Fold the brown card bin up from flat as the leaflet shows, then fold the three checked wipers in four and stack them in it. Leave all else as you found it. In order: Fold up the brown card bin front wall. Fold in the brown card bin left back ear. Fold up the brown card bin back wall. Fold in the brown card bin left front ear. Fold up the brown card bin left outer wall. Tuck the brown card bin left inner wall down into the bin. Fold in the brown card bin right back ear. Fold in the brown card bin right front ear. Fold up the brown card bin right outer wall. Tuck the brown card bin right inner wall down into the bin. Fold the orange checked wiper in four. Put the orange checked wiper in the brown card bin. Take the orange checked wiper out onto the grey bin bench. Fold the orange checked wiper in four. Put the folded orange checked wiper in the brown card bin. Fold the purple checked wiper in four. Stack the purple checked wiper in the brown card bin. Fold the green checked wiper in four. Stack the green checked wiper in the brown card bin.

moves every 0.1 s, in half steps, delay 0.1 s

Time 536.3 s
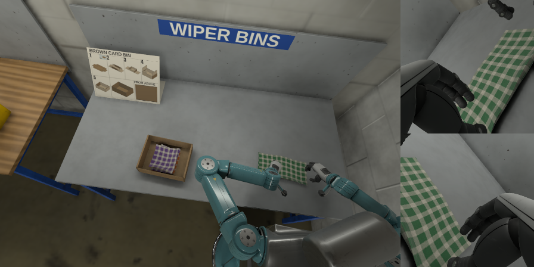C563 R657767328499600506477494597037t515521624i521573625m504573626e721734259 L605767329503600505440506420037t515479624i521427625m504427625e515715317

R493500526499468501500 L517500499500532500500
R493500526499468501500 L517500499500532500500
R493500526500466500500 L518500500499532501500
R491500525500466500500 L518500500499532501500
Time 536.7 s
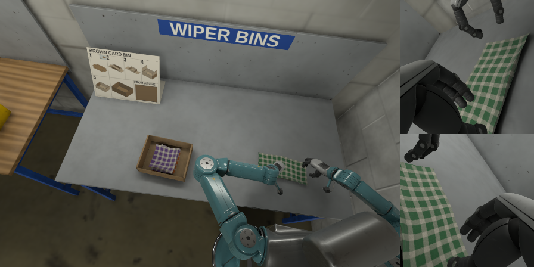C563 R655767333498600504454495589037t515521624i521573625m504573626e721732262 L609768329504600504422505437037t515479624i521427625m504427625e515712317

R487500526500468500500 L523500499499532501500
R484500526500468500500 L524502500499532501500
R479502527500466500500 L526502502499532501500
R475504528500466500500 L526504502500532500500e522482512
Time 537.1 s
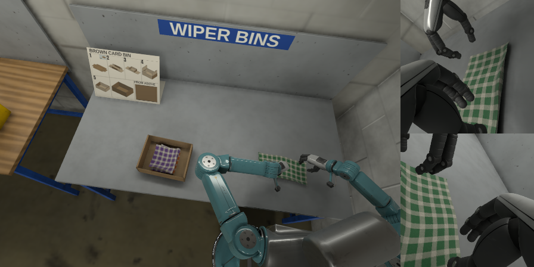C563 R652767339497600503433495574037t515521624i521573625m504573626e718731268 L614768329503600502409504458037t515479624i521427625m504427625e518710319

R470504530500468497500 L528504501500532500500
R469504528500468497500 L530506503499532501500
R467506527499466499500 L530506503499532501500
R469508526499466499500 L530508503499532501500
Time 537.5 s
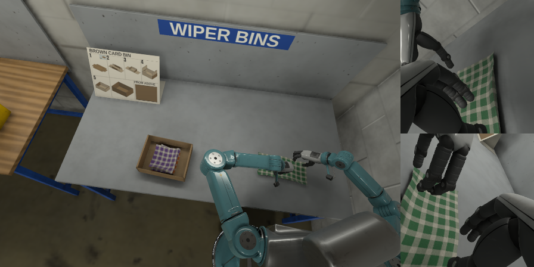C563 R646768345497600502417497556037t515521624i521573625m504573626e709730277 L620769329503600501402503481037t515479624i521427625m504427625e525707321

R467510524501468499500 L530510503501532501500
R467512522501468499500 L528512501501532501500
R468520517499470499500 L530522500499530501500
R471532514499474499500 L530536503499528501500
